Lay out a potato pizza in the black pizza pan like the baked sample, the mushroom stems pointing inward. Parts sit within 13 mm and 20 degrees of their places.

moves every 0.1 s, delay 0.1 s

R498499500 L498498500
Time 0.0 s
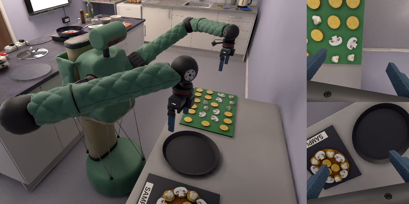C535 R528628396500600500555500584110e406593367 L615642544500600500555500584110e574608662

R496500497
R493502492
R488506484
R482509476
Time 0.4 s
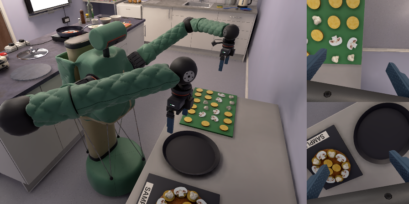C535 R525629393500600500555500584110e403596366 L615642544500600500555500584110e574608662

R477512469e481516493
R474513464e477518493
R473514462e477520493 L499499500
R473514462e477522493
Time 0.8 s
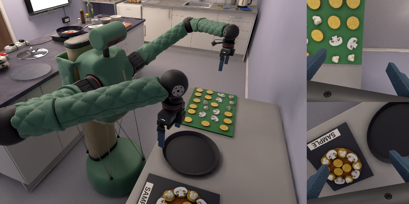C535 R516635379500600500555500584110e392603363 L615642544500600500555500584110e574608662

R475513465e480519495
R478512469e484516496
R483508478
R488505485
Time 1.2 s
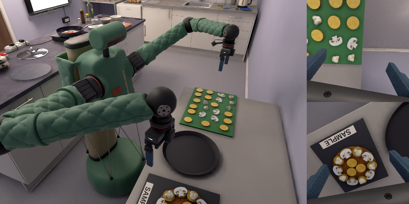C535 R507640366500600500555500584110e383611361 L615642544500600500555500584110e574607662

R494502493
hold
hold
hold
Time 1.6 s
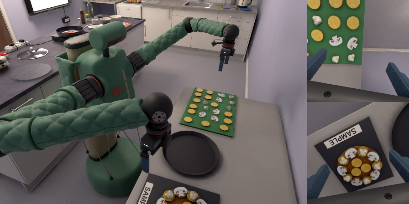C535 R506641364500600500555500584110e382612361 L615642544500600500555500584110e574607662

hold
R499498501
R498497502
hold
hold
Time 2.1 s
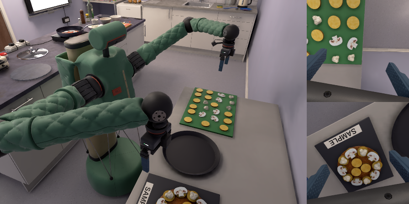C535 R505641364500600500555500584110e382612361 L615642544500600500555500584110e574607662

hold
R498498500 L496501494500505500460
R496498499500501500500 L492505487500510500460
R494499498 L487511476500514500460
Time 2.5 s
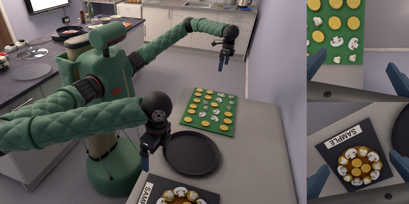C535 R505640364500600500555500583110e381612361 L614643541500600500561500580107e575607660

R492499498500501500500 L483515467500516500460e513492473
R491499497500501500500 L478519458500517500469e515488465
R490499497500502500500 L476521453500517500500e517488460
R489499497 L475523452499517500500e518491457
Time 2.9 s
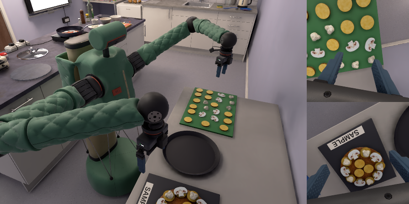C535 R502641363500600500557500582110e378614361 L606651525500600501577500563054e580603648

R489498497500501500500 L475523453499517500500e518493455
R489498497500501500500 L475523452499517500500e518495452
R490498497 L476522453500517500500e517496450
R489498497500501500500 L475524452500518500500e516497447
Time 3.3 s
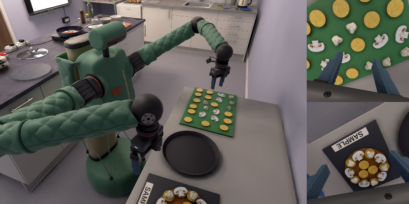C535 R498641361500600500558500582110e375616361 L596661505500600501590500543054e586600631

R489498497500502500500 L475523452499518500500e515499446
R490498498 L476522453499517500500e514502446
R490498499499501500500 L476523453499517500500e513504443
R490498499499501500500 L476523452499517500500e511506442
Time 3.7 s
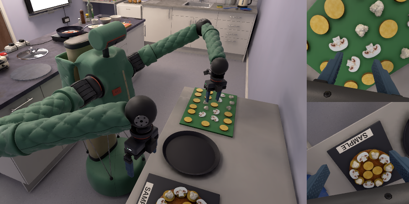C535 R493641359500600500559500580110e371618361 L586672484500600501598500518054e592599609

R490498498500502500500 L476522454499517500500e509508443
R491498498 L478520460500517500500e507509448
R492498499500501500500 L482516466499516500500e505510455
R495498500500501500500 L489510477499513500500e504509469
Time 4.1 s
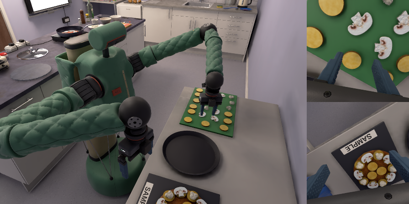C535 R490641357500600500561500579110e368620362 L578680466500600501600500494054e594601590

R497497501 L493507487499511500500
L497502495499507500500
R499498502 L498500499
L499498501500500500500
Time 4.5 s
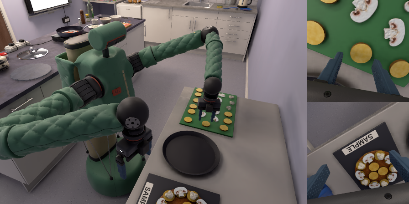C535 R489641357500600500562500579110e368620362 L576683462500600500599500484054e595603586

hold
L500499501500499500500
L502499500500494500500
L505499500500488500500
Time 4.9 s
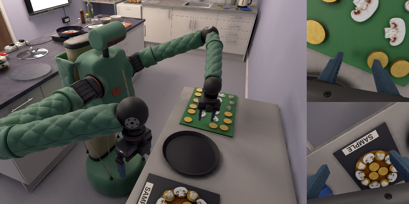C535 R489641357500600500562500579110e367620362 L576683462500600500599500487054e595603585

L508498499500484500500
L511498498500481500500e499498492
L514499497500480500500e498497491
L516499496499480500500
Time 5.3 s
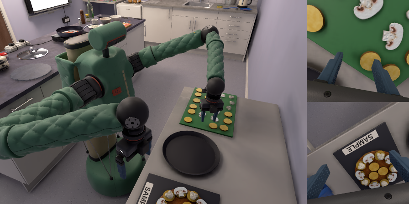C535 R489641357500600500562500579110e367620362 L580683461500600501599500513054e594601584

L515498496499480499500
L512498498500480499500
L508498499500483500500
L505499500500487500500e499499492
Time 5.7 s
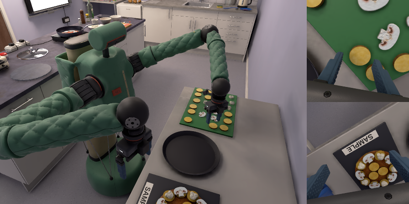C535 R489641357500600500562500579110e367620362 L586682459500600500592500539054e594600583

L502499501500493500500
hold
hold
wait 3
L499497502
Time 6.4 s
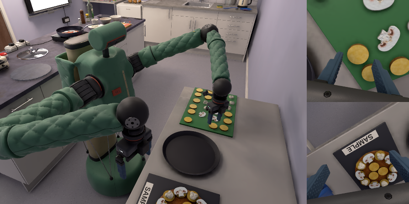C535 R489641357500600500562500579110e367620362 L586683459500600500589500545054e593599583

hold
hold
hold
L501508501
L501517501
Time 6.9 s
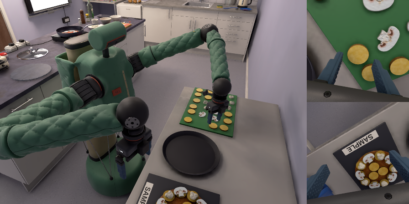C535 R489641357500600500562500579110e367620362 L586682459500600500589500545054e593600583

L501520501
L500516501
L500509501e502505492
hold
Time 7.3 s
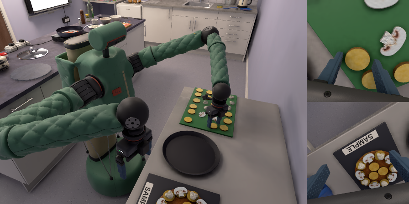C535 R489641357500600500562500579110e367620362 L587690459500600500589500545054e595603582

L499499501
hold
L500499501500500500487
hold
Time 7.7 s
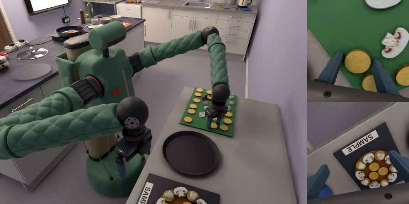C535 R489641357500600500562500579110e367620362 L587691459500600500589500545054e595603581

hold
hold
hold
L499498502499500500497
hold
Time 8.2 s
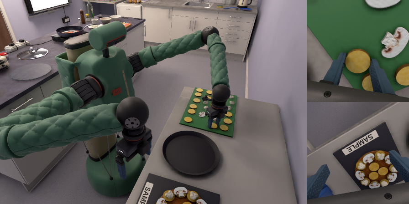C535 R489641357500600500562500579110e367620362 L587691459500600500589500545043e595603582

hold
L500499501
L500496501
L500490501
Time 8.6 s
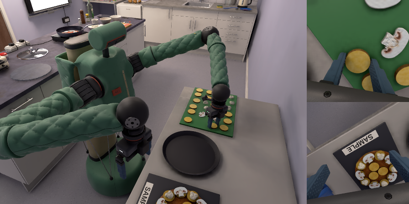C535 R489641357500600500562500579110e367620362 L587690459500600500589500545043e595603582

L498484498500502500500
L496479493500505500500
L492479484500508500500e496496478
L487482473500510500500e495497467
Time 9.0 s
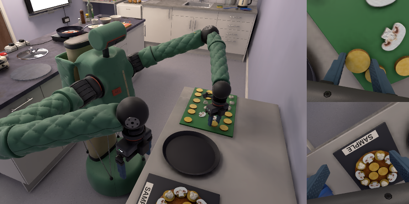C535 R489640357500600500562500579110e367620362 L585683455500600500592500539043e593600579

L483487463500511500500e494500456
L480491456500512500500e494505449
L478495453500512500500e492507446
L478497452500512500500e490508445
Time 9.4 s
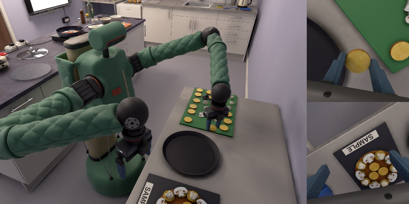C535 R489641357500600500562500579110e368620362 L578679438500600500597500523043e590600562

L478499452499512500500e488510444
L478500453499511499500e487512446
L478504453499511499500e486516445
L478506453500512500500e484518445
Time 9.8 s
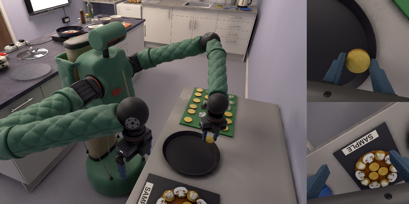C535 R489641357500600500562500579110e368620362 L569680417500600500600500507043e585602541

L479508455500512500500e483520447
L483509462499511500500e485520455
L486508471499511500500e487518464
L491506482499509500500
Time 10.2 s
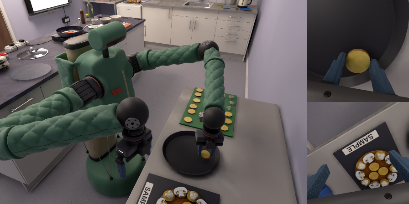C535 R489641357500600500562500579110e368620362 L562684401500600501600500492043e580607527

L495503491499506500500
hold
hold
hold
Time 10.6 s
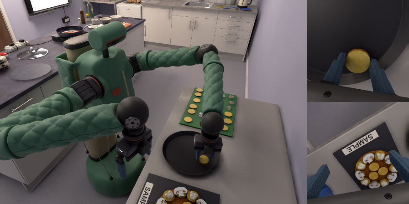C535 R489640357500600500562500579110e368620362 L560686397500600500599500485043e578610522

L499507501
L499514500
L499515501
L500509501
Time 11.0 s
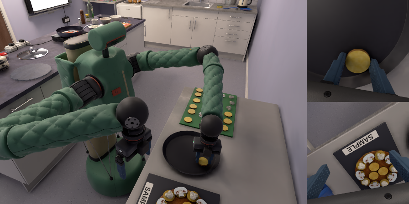C535 R489641357500600500562500579110e368620362 L560691397500600500599500485043e579612521

L500504502
L499500502500500500508
L499499502
hold
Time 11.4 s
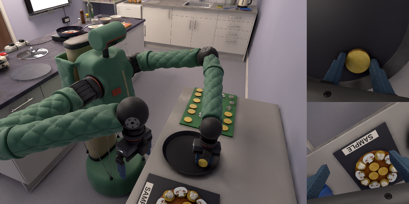C535 R489640357500600500562500579110e368620362 L560692397500600500599500485043e579613521

hold
L500498501
hold
hold
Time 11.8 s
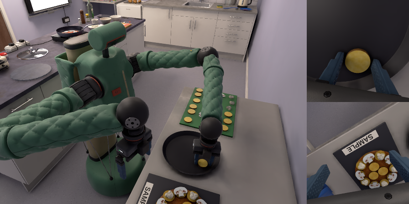C535 R489641357500600500562500579110e368620362 L560692397500600500599500485051e579613521

hold
L500492502e496500493
L500485502
L499478507500501500500
L499477515500501500503
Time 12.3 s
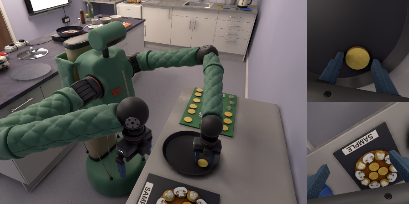C535 R489641357500600500562500579110e368620362 L560687398500600500599500484051e579610522

L498477526500501500500
L497482536500502500500e509489525
L497488545500502500500e511489531
L497492550500502500500e514492536
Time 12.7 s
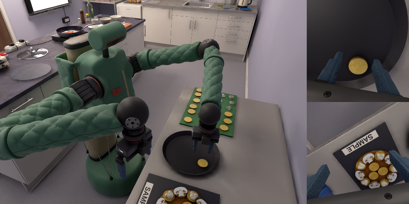C535 R489641357500600500562500579110e368620362 L559680411500600500598500482054e583604535

L496495552e515496538
L496498552500502500500e514499537
L496499554e513499539
L496498553501502500500e511499539
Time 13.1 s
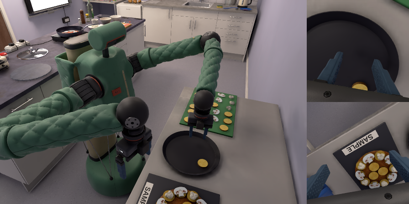C535 R489641357500600500562500579110e368620362 L557680432501600499598499480054e589600554

L496499553501502501500e510500539
L495501553e510502540
L496502553500502500500e509503541
L496503552500502500500e508505540
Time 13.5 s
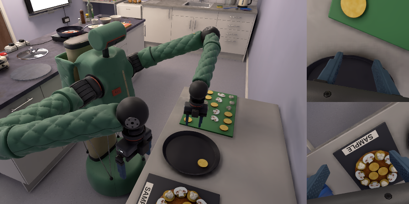C535 R489640357500600500562500579110e368620362 L555680454500600500597500477054e592599573

L497504546e506506535
L497504538501501501500e504506527
L498504527501502500500
L498502517
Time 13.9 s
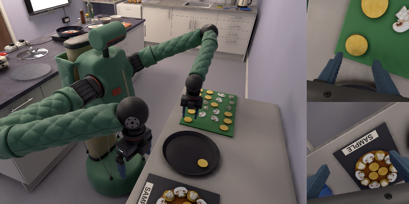C535 R489641357500600500562500579110e367620362 L554682470500600500597500475054e594600587

L498500509
hold
hold
hold
L500508502
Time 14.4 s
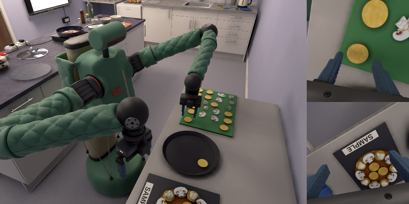C535 R489641357500600500562500579110e368620362 L554683472500600500597500474054e594601589

L500516502
L500519502
L499514501
L499509501
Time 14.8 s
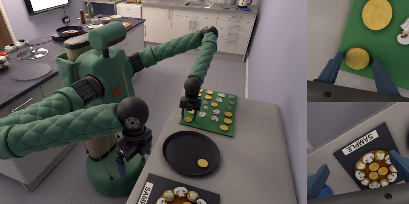C535 R489641357500600500562500579110e368620362 L554689472500600500597500474054e595604588

hold
hold
L500499502500500500486
hold
hold
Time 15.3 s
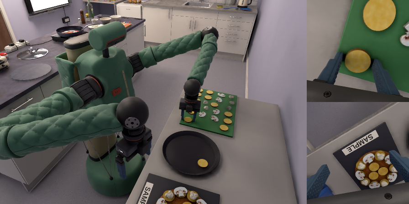C535 R489641357500600500562500579110e368620362 L554691472500600500597500474047e596605587

hold
hold
hold
L499493501e499497496
L499487500e498495497
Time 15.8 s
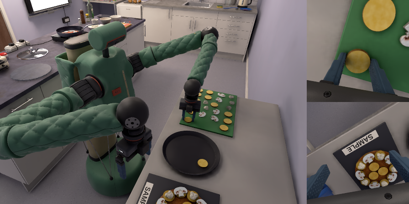C535 R489641357500600500562500579110e368620362 L554691472500600500597500474043e595604587

L501481495e498494494
L502479488e498495488
L505479476500501500500e497495477
L507484466e497498467
